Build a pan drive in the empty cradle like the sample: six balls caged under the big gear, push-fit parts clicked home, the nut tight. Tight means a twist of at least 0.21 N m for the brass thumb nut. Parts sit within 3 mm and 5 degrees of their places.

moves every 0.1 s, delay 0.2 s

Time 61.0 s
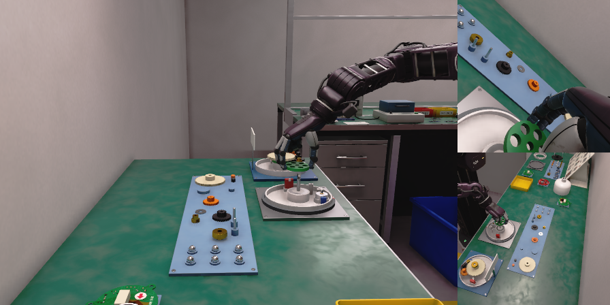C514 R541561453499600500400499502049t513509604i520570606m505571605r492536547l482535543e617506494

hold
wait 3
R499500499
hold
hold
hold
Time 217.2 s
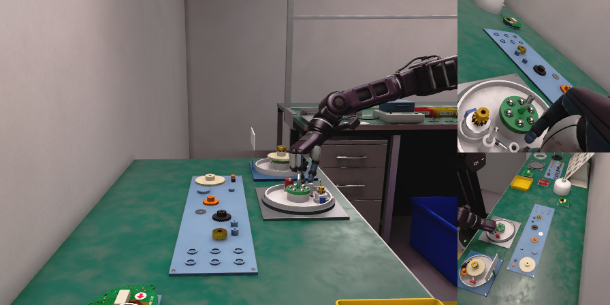C514 R548573463501598479409492458001t513529605i513549606m505536563r491534555l482532550e631515493

R500505499
R500505499
R500505499
R500505499
R500506499
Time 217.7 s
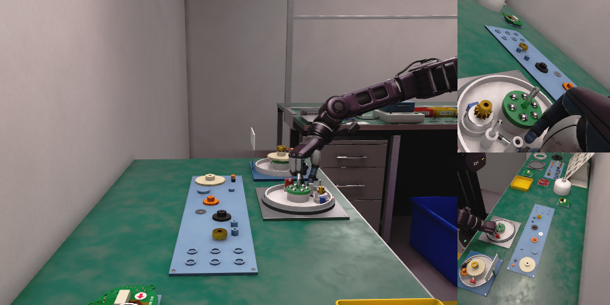C514 R548576463501598479410492458001t513529605i513549606m505536563r491534555l482532550e631516493

R500506499
R500505499
R500505499
R500505499
R500499499
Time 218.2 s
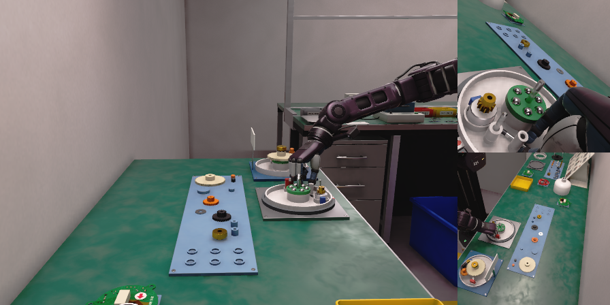C514 R548579463500598479410491458001t513529605i513549606m505536563r491534555l482532550e631519493

hold
hold
hold
hold
hold
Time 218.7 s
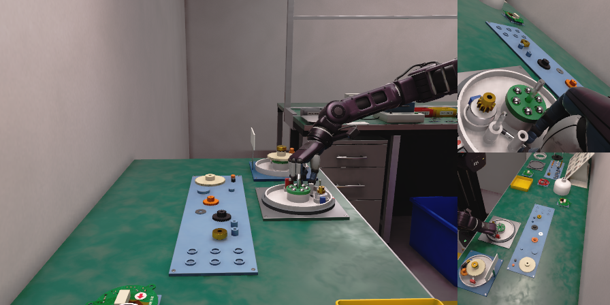C514 R548578463501598479410492458001t513530605i513549606m505536563r491534555l482532550e631519493

R500501499
R500502499
hold
hold
hold
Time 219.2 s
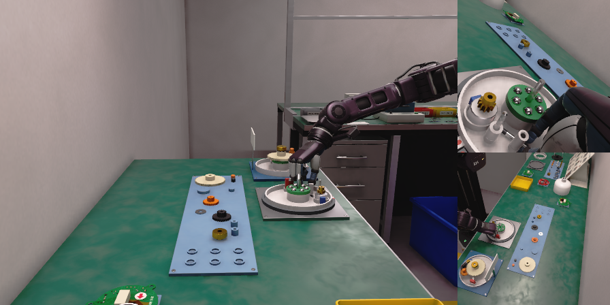C514 R548579463500598479410491458000t513530605i513549606m505536563r491534555l482532550e631519493

hold
Rt500506500i501494500
hold
Rt500506500i501493499
Rt501503498i501494498l501500499
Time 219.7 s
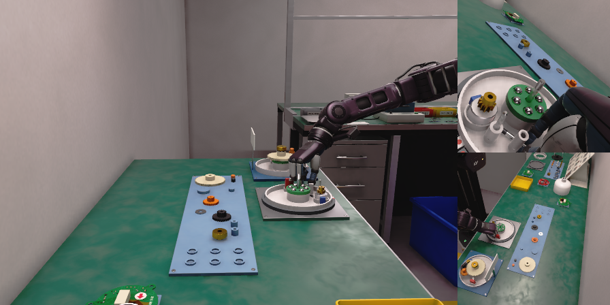C514 R548579463500598479410491458000t513532605i513547606m505536563r491534555l482532550e631519493

Rt501505497i501493497m500500498r500500498l501500498
Rm500500497
Rt500507498i501492497r500500497l501500498
Rm500500497l500500498
Rm500500497r500500498l500500498
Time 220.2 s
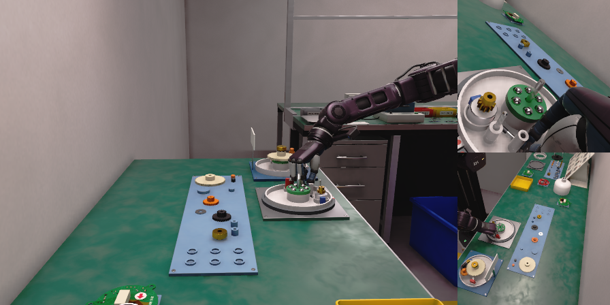C514 R548579463500598479410491458000t513535604i514544605m505536560r492534553l482532549e631519493

R500500499t501505499i501494499m500500498
R500499499t500502499i500498499m500500501r500500501l501500500
R500498498501500500500t500499500i500501500m500500502l500500501
R500498498504502500500t500496500i499504500m500500503
R500499498508504500500t500496500i499504500m500500503r500500502l500500501
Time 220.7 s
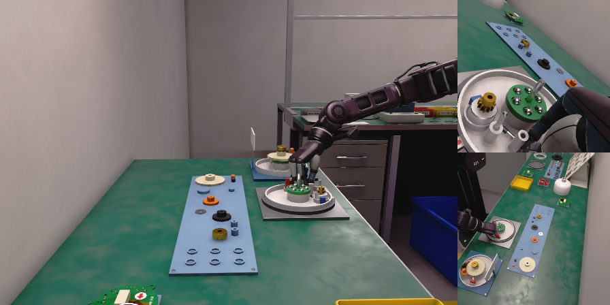C514 R548578463501598479410492458000t512535604i514544606m505536558r492533552l482532547e631519493

R500498497510505499500l500500501
R500498497510505500500i500502500l500500501
R500499497510504500500r500500501l500500501
R500499498510504500500t501499500
hold
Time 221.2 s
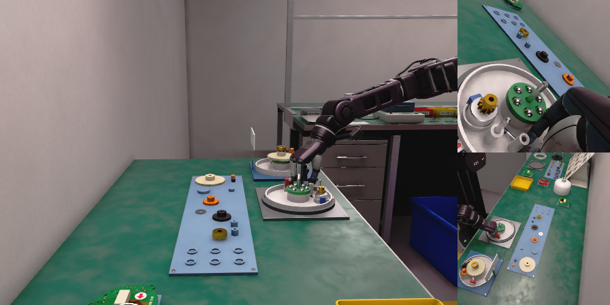C514 R548578463500600493407497464000t512531604i513548605m506536562r492533554l482532549e630516493

hold
hold
hold
hold
hold
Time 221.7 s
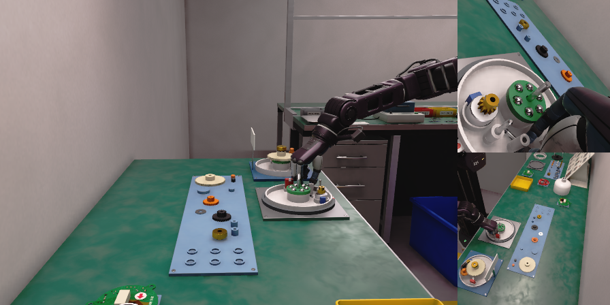C514 R548578463500600500406500466000t513530604i514549605m506536562r492533555l482532549e630517493

hold
hold
hold
hold
hold
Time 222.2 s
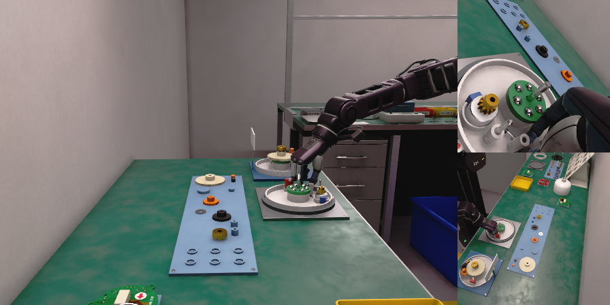C514 R548578463500600500406500466000t513530604i514549605m505536562r492533555l482532549e630517493

hold
hold
hold
hold
hold
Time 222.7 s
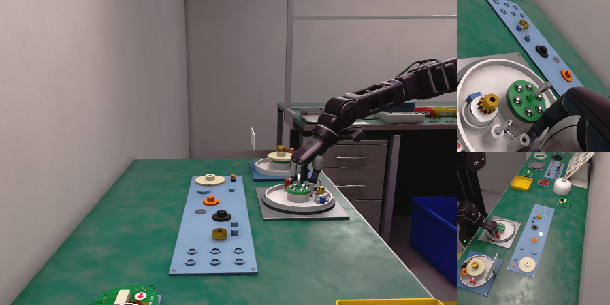C514 R548578463500600500406500466000t513530604i514549605m506536562r492533555l482532549e630517493

hold
hold
hold
hold
hold
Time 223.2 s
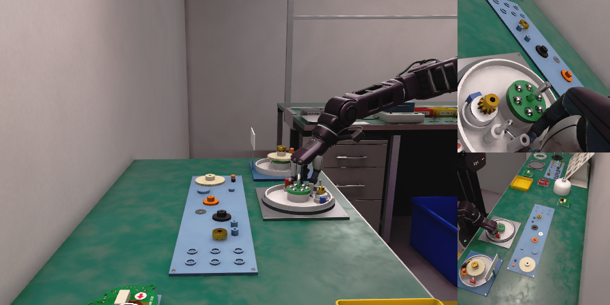C514 R548578463500600500406500466000t513530604i514549605m506536562r492533555l482532549e630517493

hold
hold
hold
hold
hold
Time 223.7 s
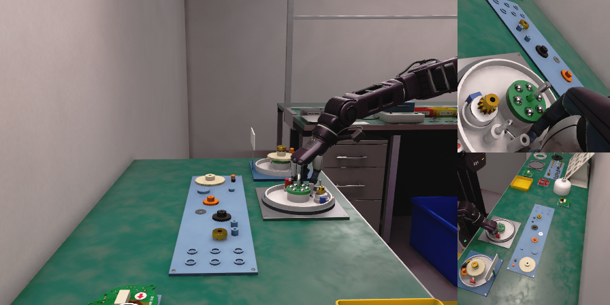C514 R548578463500600500406500466000t513530604i514549605m506536562r492533555l482532549e630517493

hold
hold
hold
hold
hold
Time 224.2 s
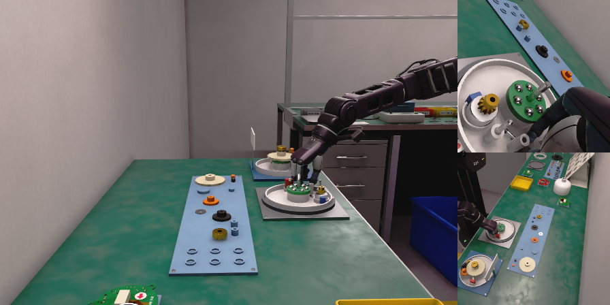C514 R548578463500600500406500466000t513530604i514549605m506536562r492533555l482532549e630517493

hold
hold
hold
hold
R499502498501501500500
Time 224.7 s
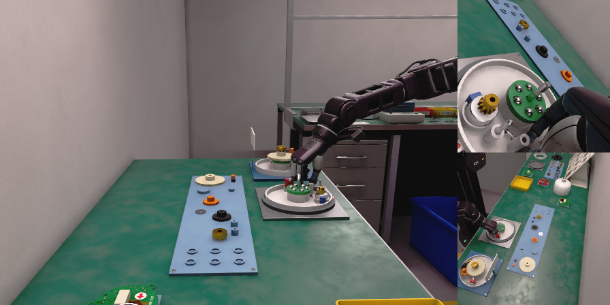C514 R548578463500600500406500466000t513530604i514549605m505536562r492533555l482532549e630517493

R499504498
R500505499
R500499499
Ri500501500
hold
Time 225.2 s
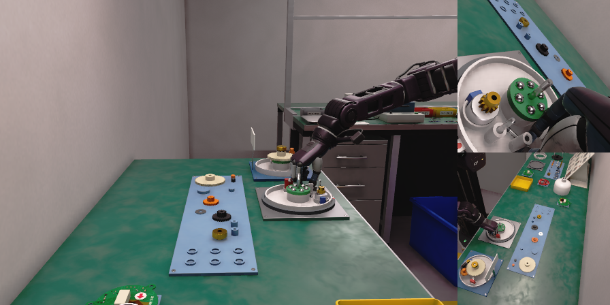C514 R548579463500600500406500467000t513530604i514548605m505536562r492533555l482532549e630518493

hold
Ri499502500
hold
hold
hold
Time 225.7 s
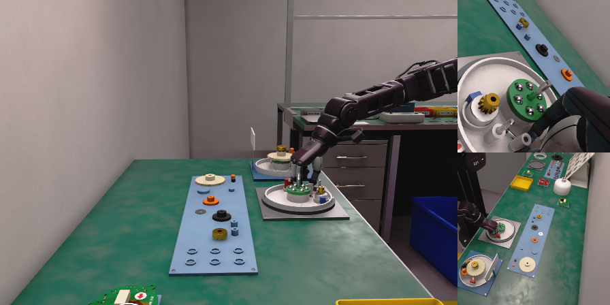C514 R548578463500600500406500467000t513529604i513549605m506536562r492533555l482532549e630518493

hold
hold
hold
hold
Ri500501501
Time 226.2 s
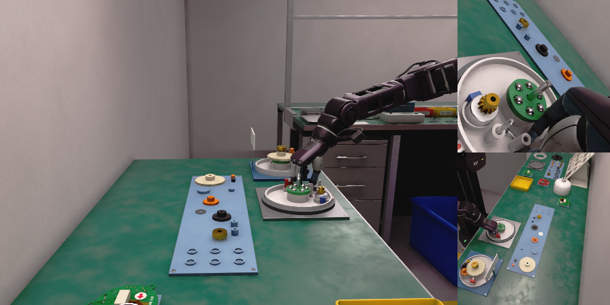C514 R548578463500600500406500467001t513530604i513549605m506536562r492533555l482532549e630518493

hold
hold
hold
hold
hold
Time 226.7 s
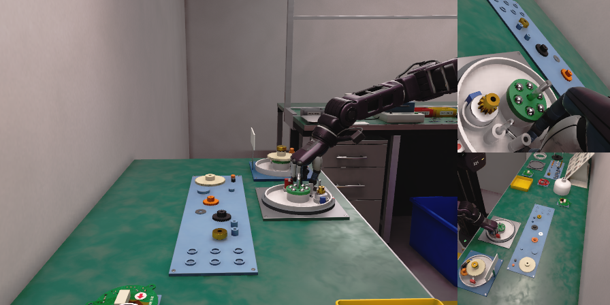C514 R548578463500600500406500467001t513529604i513550606m506536562r492533555l482532549e630518493

hold
hold
Ri500500499
hold
hold
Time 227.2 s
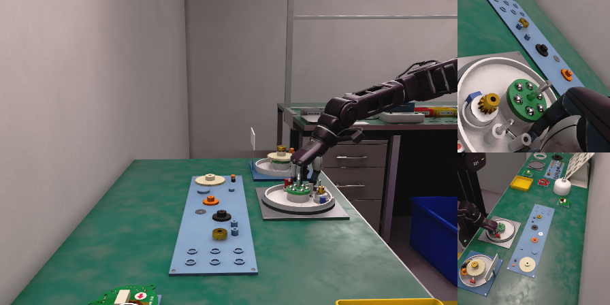C514 R548578463500600500406500467001t513529604i513550606m506536562r492533555l482532549e630518493

Ri499500500
Ri499501501
hold
hold
hold
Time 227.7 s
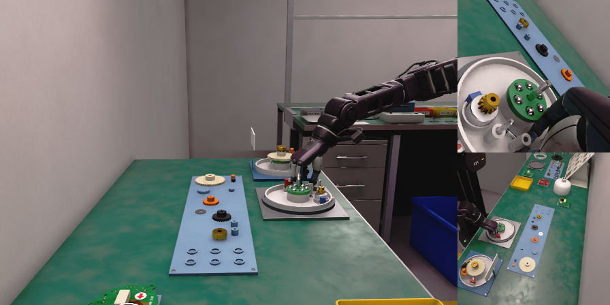C514 R548578463500600500406500467001t513530604i513549605m506536562r492533555l482532549e630518493

hold
hold
hold
hold
R500499500500499500500i500498499m500500501r500501501l500500501
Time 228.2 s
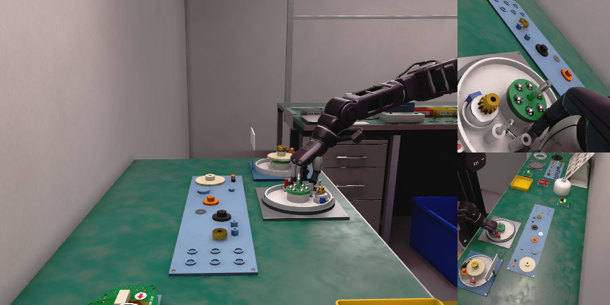C514 R548578463500600500406500467001t513529604i513549606m506536562r492533555l482532549e630518493

R501499500t500505499i501493498m500500499r500501500l501501500
Rt500506498i501493498m500500498r500500498l501501498
Rm500500497
Rt500498501i499504501m500500501r500500501l500500501
Rr500500502
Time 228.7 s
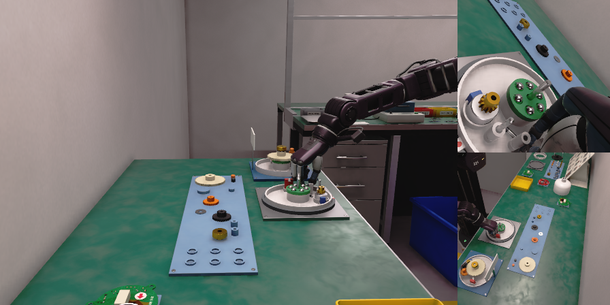C514 R548578463500600500406500466000t513533603i514544604m506536560r492534554l482533548e630517493

Rt500498501
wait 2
R500501499
R500503499
R500505499
R500504499
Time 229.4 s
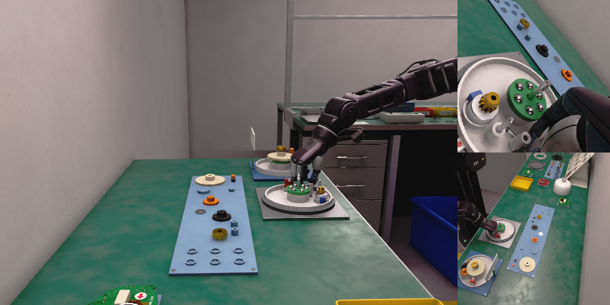C514 R548578463500600500406500466000t513531604i513548605m506536562r492534555l482533550e630517493

R500500499
hold
hold
hold
hold
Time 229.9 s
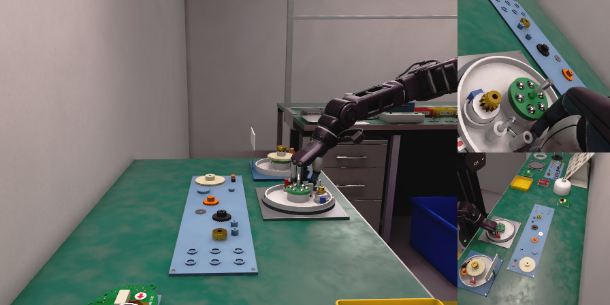C514 R548579463500600500406500466000t513531604i513548605m506536562r492534555l482533550e630518493

Ri500500501
hold
Rt500505500i500501500
hold
hold
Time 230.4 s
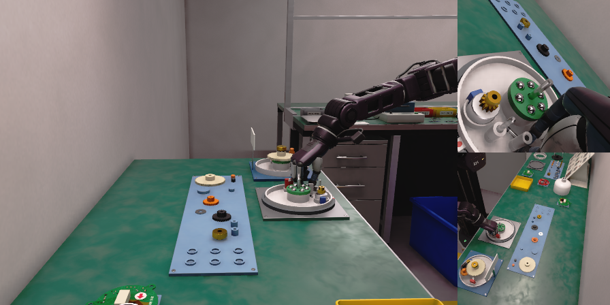C514 R548579463500600500406500466000t513531604i513547606m506536562r492534555l482533550e630518493

Rt500502499i500496499
R500500499t501504498i501493498m500500498r500500498l500500498
Rm500500497
Rr500500497
R500500499499500500500m500500497l501500498
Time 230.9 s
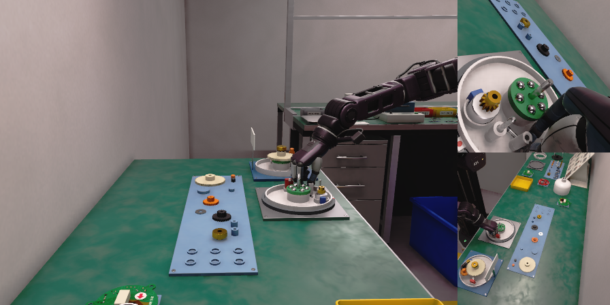C514 R548579463500600500406500466000t512535604i514546605m506536562r492534555l482533550e630518493

R500500500r500500498
R500500501m500500498r500500498l500500498
R499500502i501495499m500500498
R499500503t500502499i500497499r500501499l500501499
R499500503500501500500
